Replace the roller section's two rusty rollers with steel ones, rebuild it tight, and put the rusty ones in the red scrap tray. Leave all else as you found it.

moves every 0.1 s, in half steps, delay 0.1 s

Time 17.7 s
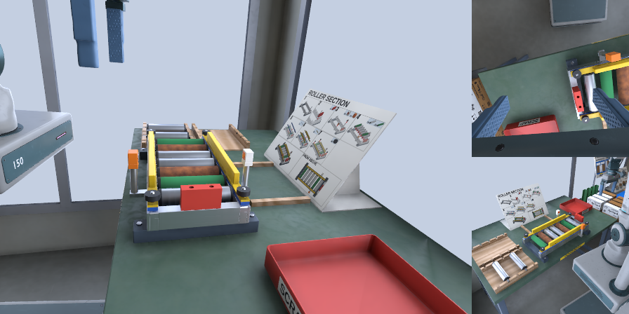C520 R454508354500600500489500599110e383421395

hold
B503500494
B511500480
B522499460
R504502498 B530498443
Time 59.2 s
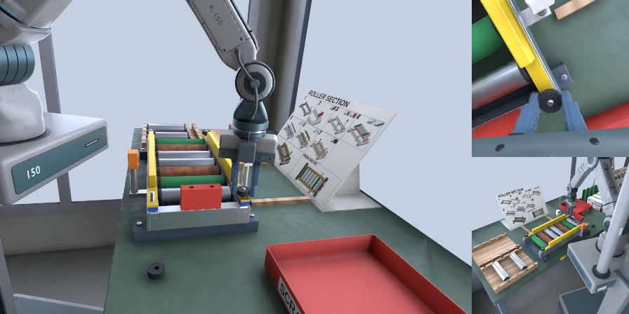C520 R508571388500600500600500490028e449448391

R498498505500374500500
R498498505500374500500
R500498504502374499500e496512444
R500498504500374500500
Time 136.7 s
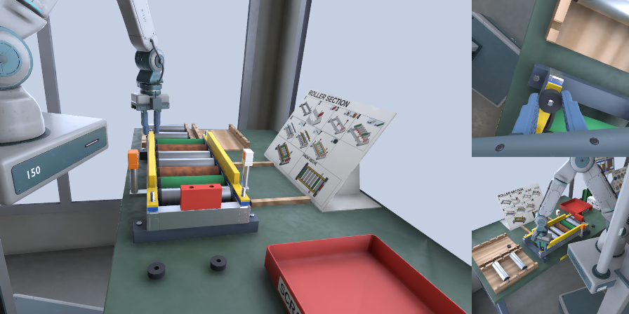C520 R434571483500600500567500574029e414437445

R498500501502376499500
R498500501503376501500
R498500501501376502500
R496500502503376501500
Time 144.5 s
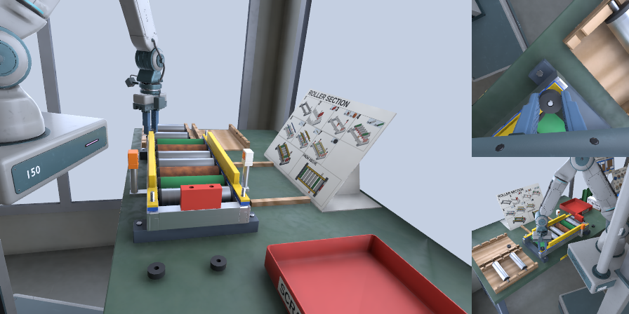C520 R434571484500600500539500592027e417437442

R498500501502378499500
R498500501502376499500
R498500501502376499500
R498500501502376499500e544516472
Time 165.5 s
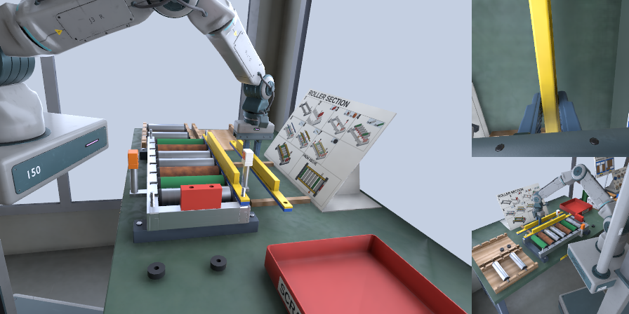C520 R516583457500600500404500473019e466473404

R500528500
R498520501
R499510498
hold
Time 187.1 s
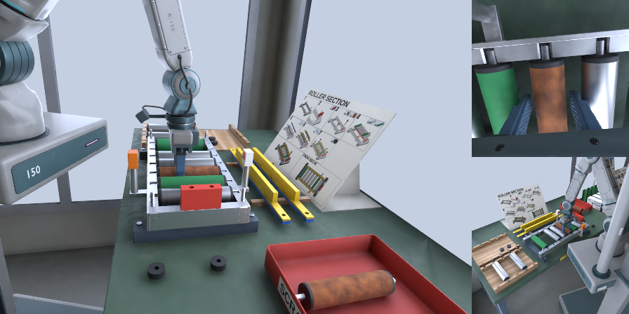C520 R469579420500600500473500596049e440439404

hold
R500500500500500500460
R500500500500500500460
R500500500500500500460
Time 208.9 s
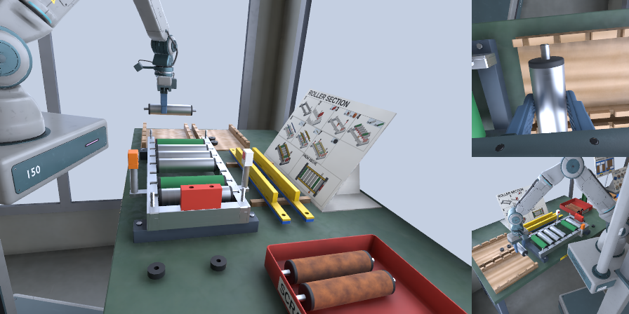C520 R437560515500600500473500596039e420443451

R545498366
R545500366
R546502368
R546502368
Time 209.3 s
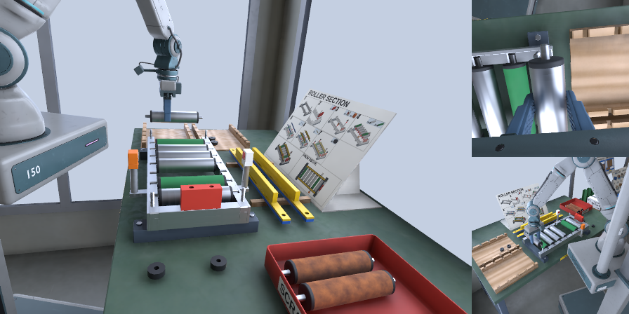C520 R446560487500600500473500596039e422435435

R546502368e511480424
R547502365
R547504365
R546506368
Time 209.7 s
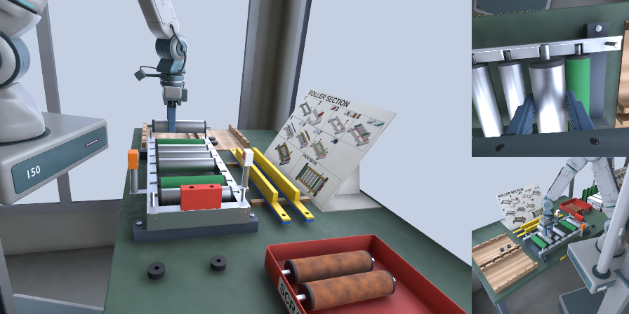C520 R455561461500600500473500596039e424431420

R544508368
R543512371499500498500
R541516381
R531522408
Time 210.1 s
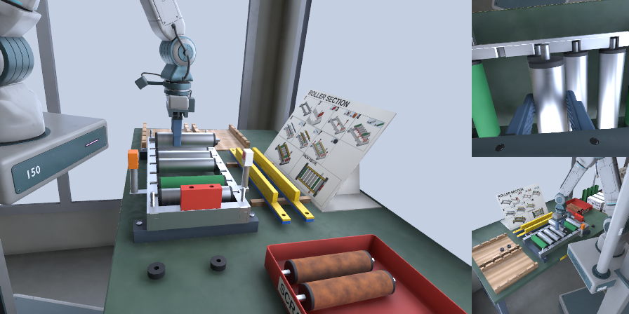C520 R464563434500600500473500596039e426430407

R521526437
R510530469
R504528489
R500518500
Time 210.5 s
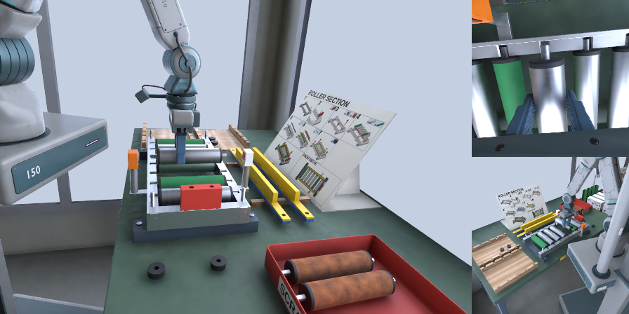C520 R469568420500600500473500596039e431433401

hold
hold
hold
hold
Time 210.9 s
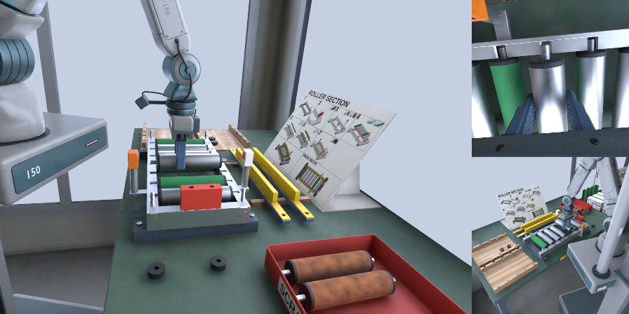C520 R469571420500600500473500596039e433434401

R501512502
R501524502
R500532500
R500530500
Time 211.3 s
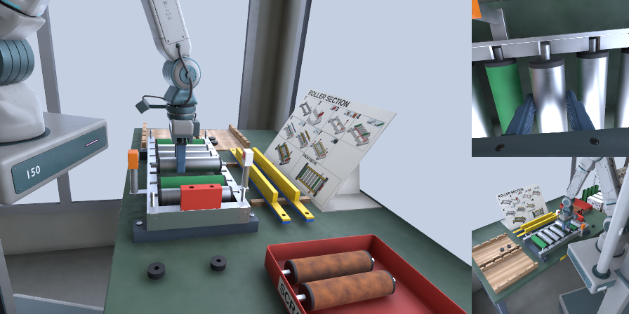C520 R469574420500600500473500596039e435436402

R500526500
R500520500
R499510498
hold
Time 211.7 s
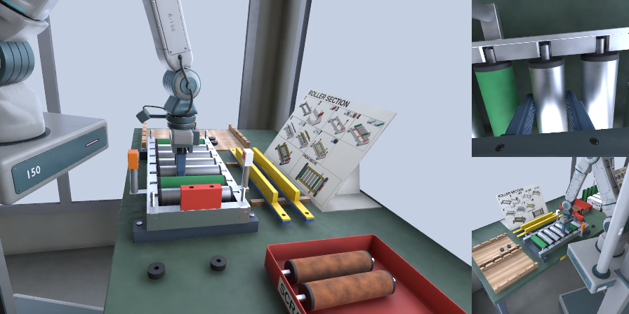C520 R469579420500600500473500596039e440439404

R500498500
hold
hold
hold
R500500500500500500514
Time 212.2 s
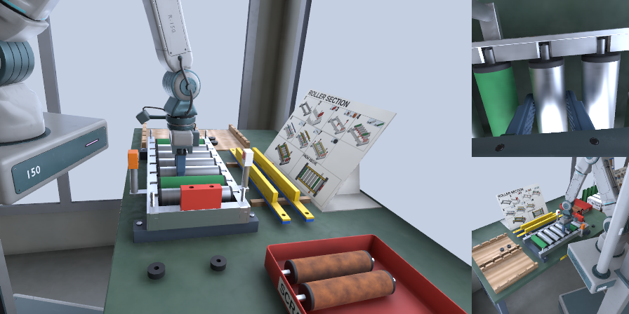C520 R469580420500600500473500596039e440440405

R500500500500500500510
hold
hold
R500490500
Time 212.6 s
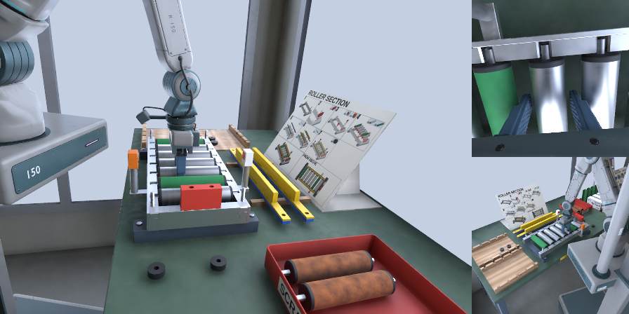C520 R469580420500600500473500596049e440440405

R500472500
R500454500
R504444503500498500500
R522448514500490500485
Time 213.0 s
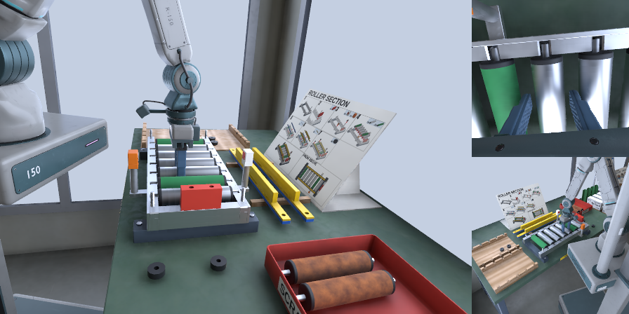C520 R469576420500600500473500596049e436437403

R549458532500474500500
R578472552500452500500
R599486568500430500500
R610498574502416499500
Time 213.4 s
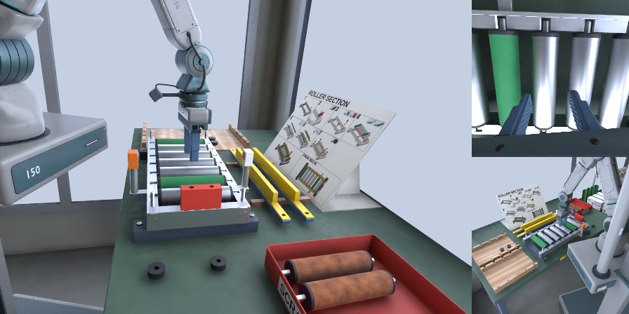C520 R478566426500600500456500590049e434435401

R614502577502410499500
R614504577501410497500
R614506577501410497500
R612512577501412497500
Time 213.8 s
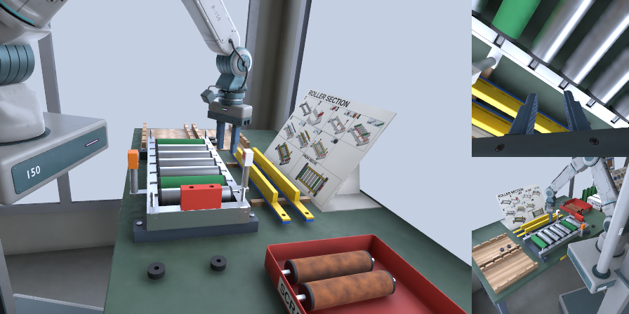C520 R500565441500600500413500549034e449448401

R613520575499412498500
R601530569499422498500
R585540557501438497500
R558542539501462497500
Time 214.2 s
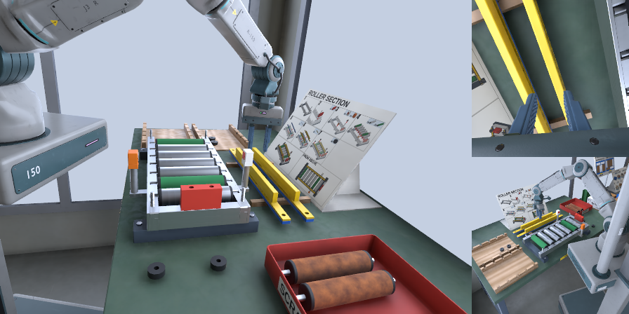C520 R523569456499600500400499491034e464469406

R532536520501482497500
R511524510
hold
hold
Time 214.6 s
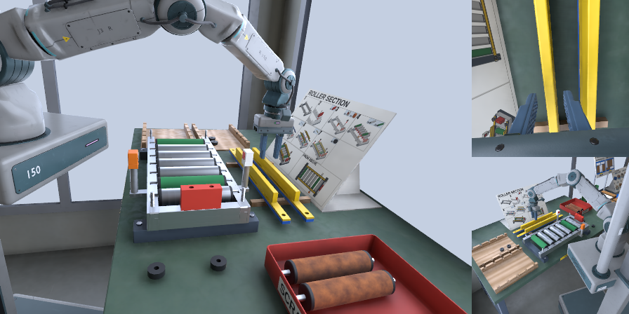C520 R531576461500600500404500473034e469481411

R500500500
hold
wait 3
R500502500500498500500
hold
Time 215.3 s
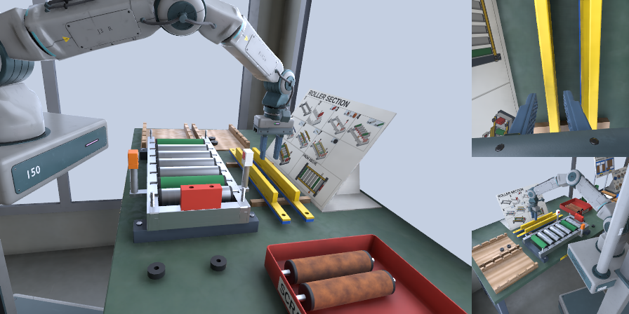C520 R531576461500600500404500473034e469481411

hold
hold
R500520500
R500542500
R498552501
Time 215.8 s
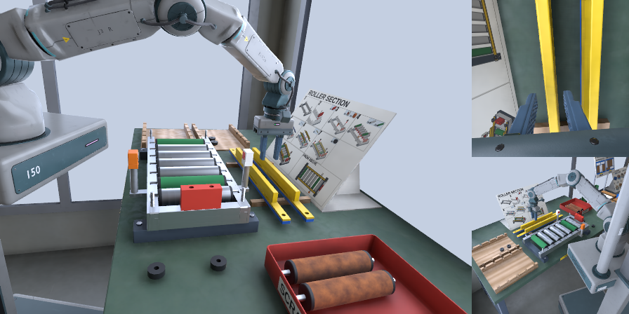C520 R531577461500600500404500473034e469482411

R500546500
R497536499e507524497
R499526498
hold
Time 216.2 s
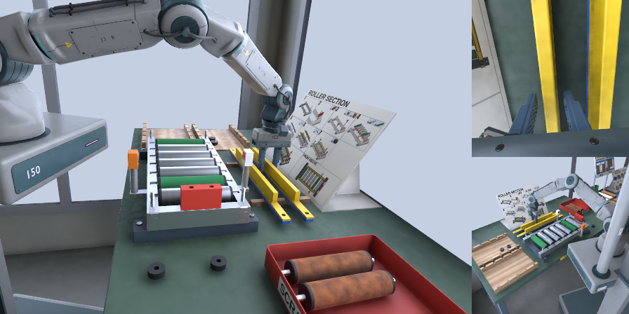C520 R531587461500600500404500473034e471487412

hold
hold
R500500500500500500466
hold
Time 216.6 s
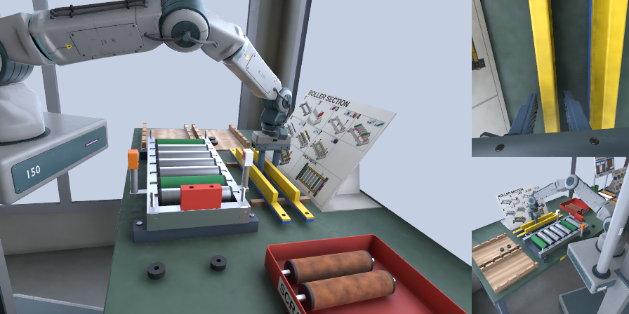C520 R531589461500600500404500473034e471489412

hold
hold
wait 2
R501480502
R499458503
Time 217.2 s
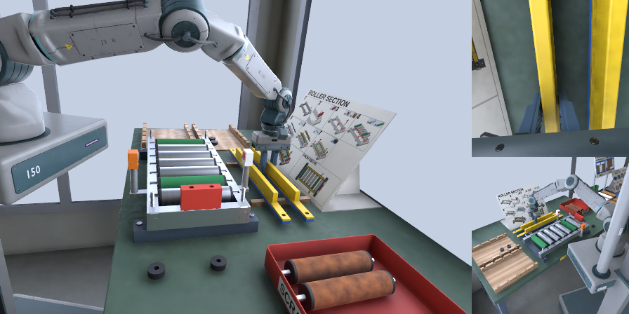C520 R531589461500600500404500473019e471489412

R498426501
R492404497
R488390494
R479388492
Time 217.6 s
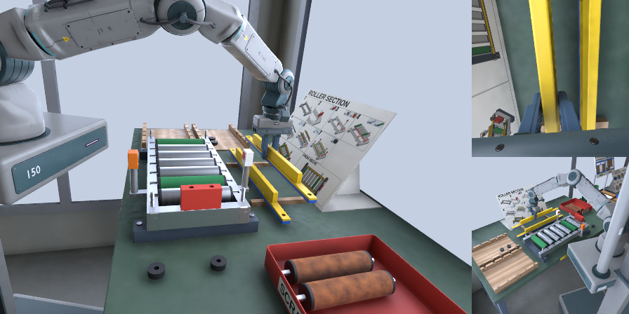C520 R530574461500600500404500473019e469481410

R466392489
R451398486
R432414479
R416432476
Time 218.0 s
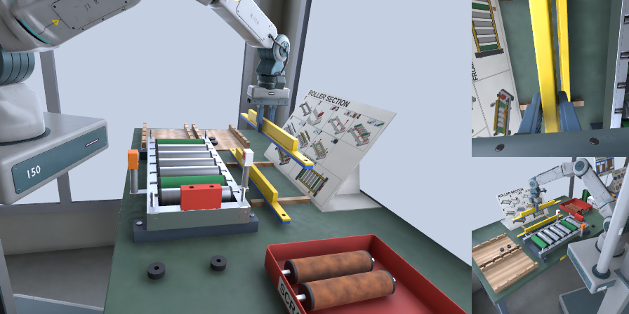C520 R522553459501600500404501473019e461464406

R402456471e441422459
R397476469
R404498470
R420516476
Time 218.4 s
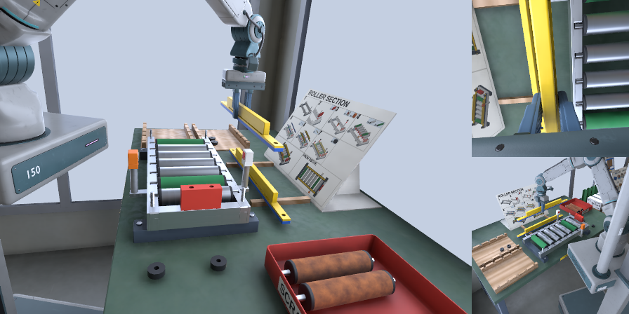C520 R505545454501600500404501473019e449448398

R440548482
R459572488
R477578493
R490566498
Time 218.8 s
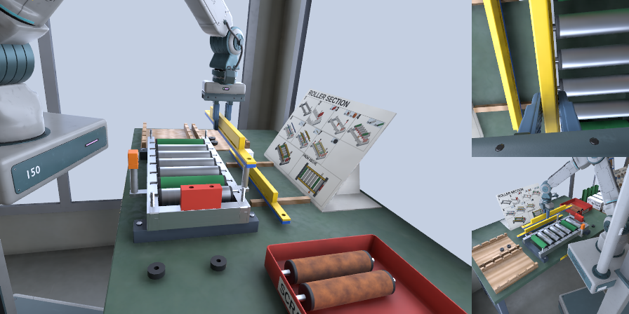C520 R492556450500600500404500473019e445444397

R497546499
R499530498
R500512500
hold
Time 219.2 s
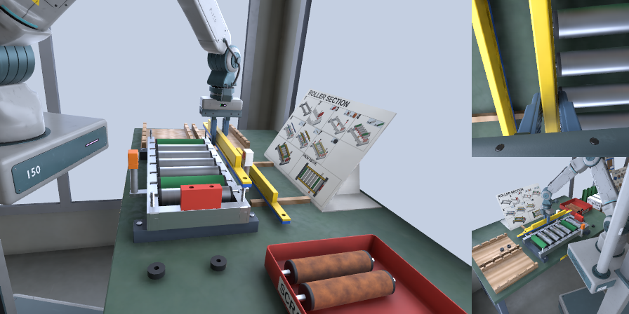C520 R491565450500600500404500473019e449448398

R500498500
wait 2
R499498498
R498500496
R500502496
R501506497
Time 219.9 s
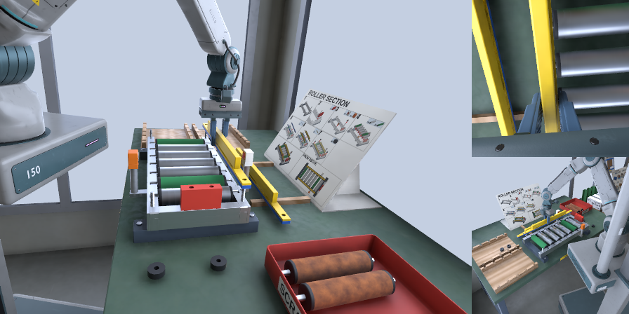C520 R491565450500600500404500473019e450448399

R500510500
R500510500
R500510500
R500510500
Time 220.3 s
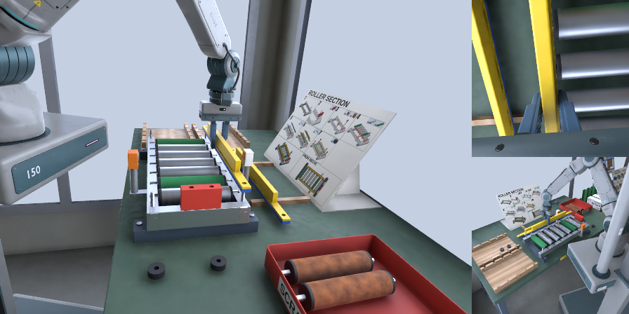C520 R491568449500600500404500473019e451449399

R498510501
R498510501
R499510498
R499510498
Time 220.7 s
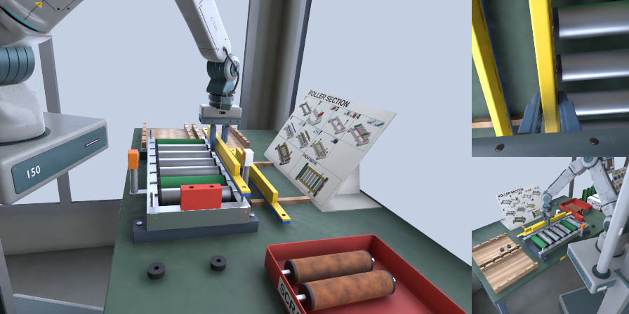C520 R491570450500600500404500473019e452451400

R500508500
R500508500
R500510500
R499510498
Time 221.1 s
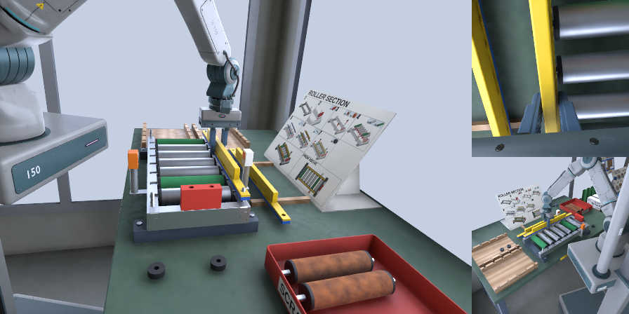C520 R491572450500600500404500473019e453452400

R500510500
R500510500
R500508500
hold
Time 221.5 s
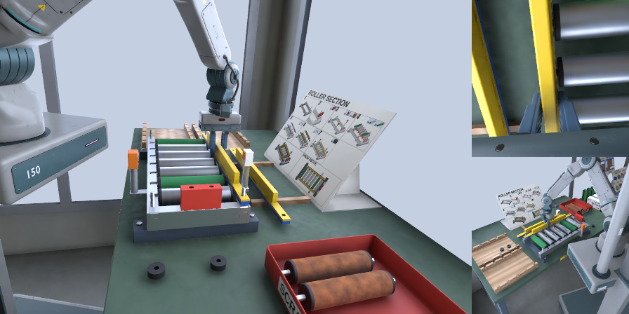C520 R491575450500600500404500473019e454453401

hold
R500500500500500500515
hold
hold
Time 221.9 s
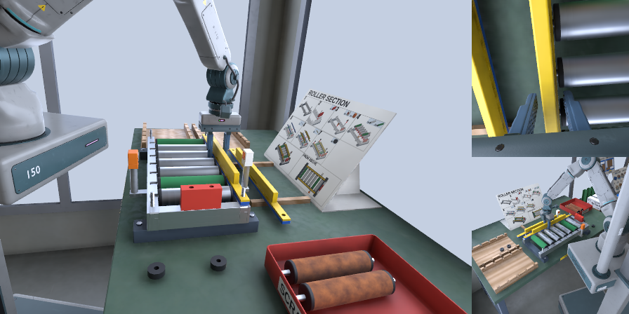C520 R491575450500600500404500473034e454453401

hold
R499496498
R499480498
R500462500
R500448500
R503442501
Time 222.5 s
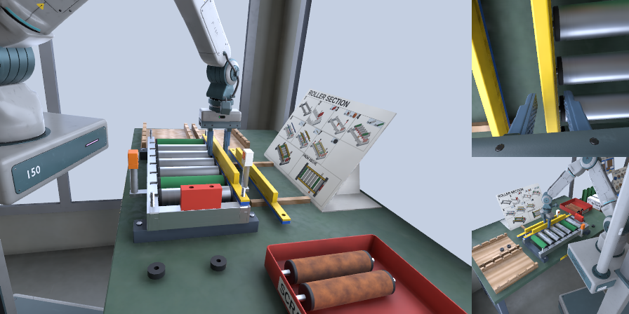C520 R491571450500600500404500473034e452451400

R513442505
R531448510
R562470519
R590496526
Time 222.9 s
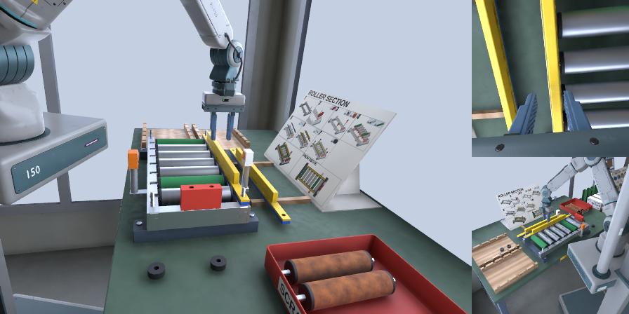C520 R494560450500600500404500473034e448447398

R598532529
R590558526e563586525
R560576518e552580522
R534580511
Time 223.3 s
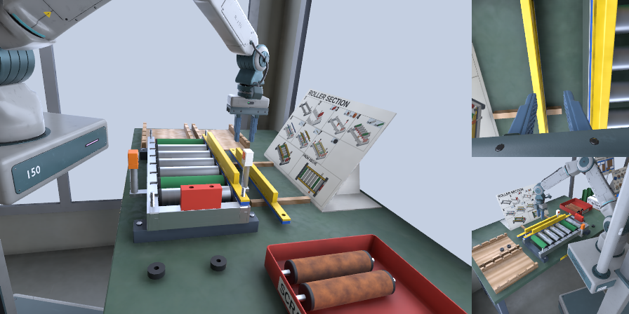C520 R512564456499600500404500473034e459460402

R512560503
R504534503
R502512499
hold
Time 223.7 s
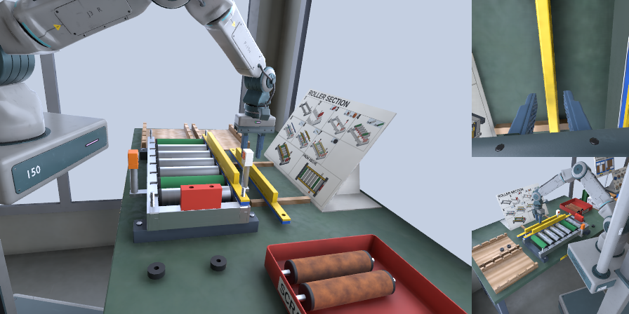C520 R516576457500600500404500473034e464470405

hold
hold
R499522498
R500542500
R500552500
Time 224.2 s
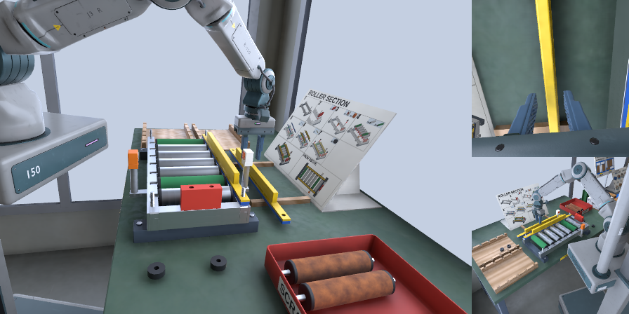C520 R516578457500600500404500473034e465470405

R500544500
R497536499
R498526501
hold
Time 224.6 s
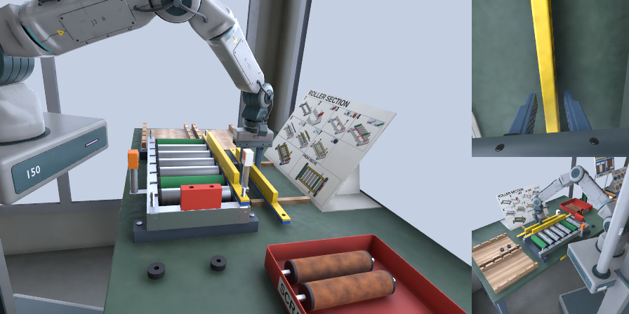C520 R516587457500600500404500473034e467476407

hold
hold
R502500499500500500465
hold
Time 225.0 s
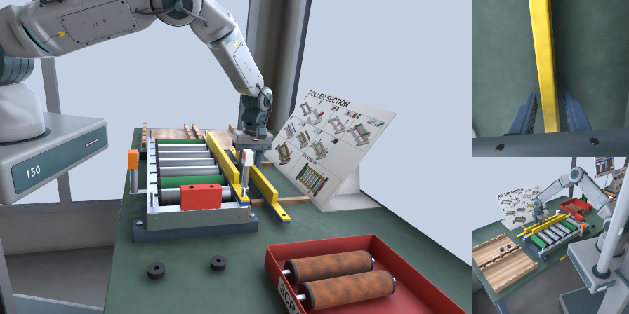C520 R516589457500600500404500473034e467477407

R500500500
hold
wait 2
R500478500
R499452503
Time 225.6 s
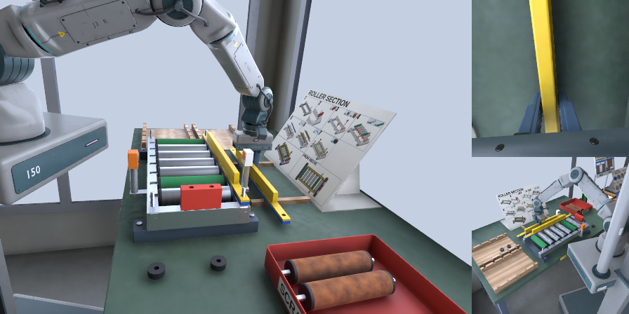C520 R516589457500600500404500473019e467477407

R498416501
R493394499
R489380496
R479378492
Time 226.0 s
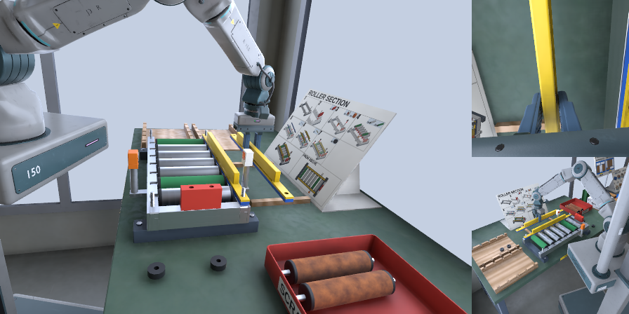C520 R516572457500600500404500473019e463468405

R461388488e451426472
R443402483
R420436476
R403466473
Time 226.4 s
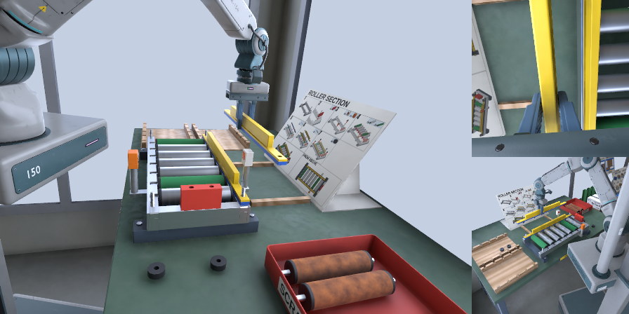C520 R507551455500600500404501473019e454453400

R390490468
R384496466
R381502464
R380504466
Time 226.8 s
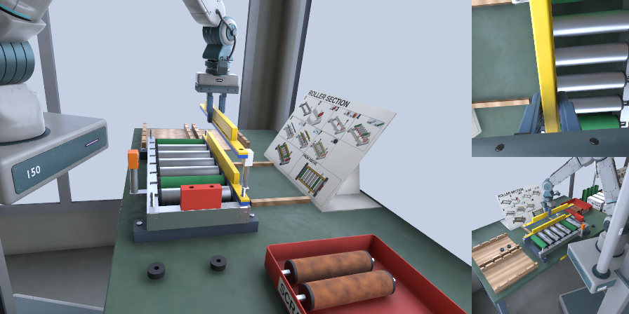C520 R488549449500600500404501473019e440439395

R382510465
R384516466
R386528465
R394538468
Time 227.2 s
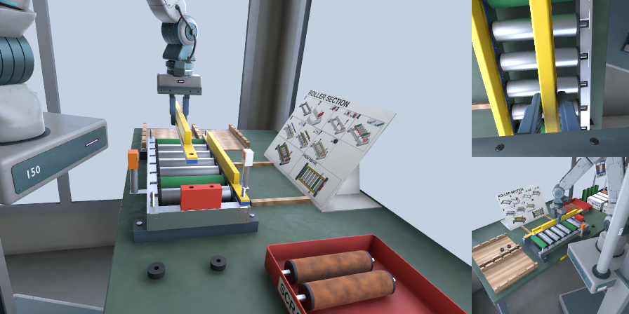C520 R461552442500600500404501473019e425429395

R419550479
R449556486
R477550493
R492534497
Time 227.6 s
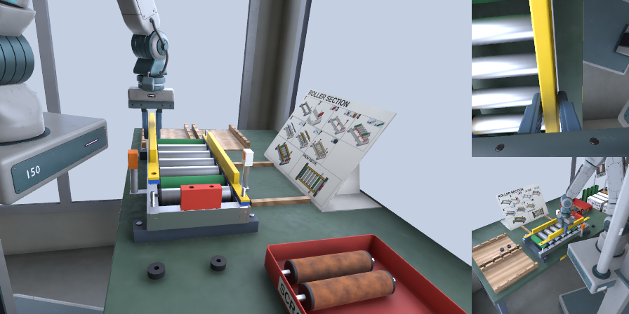C520 R447561438500600500404500473019e422428398

hold
R500504500
hold
hold
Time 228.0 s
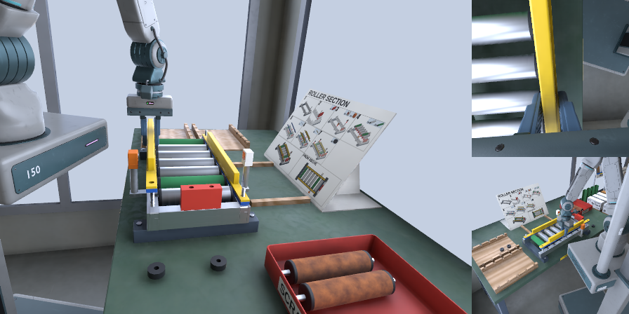C520 R446565437500600500404500473019e425429401

hold
R501498497
hold
R501502497
R502506499
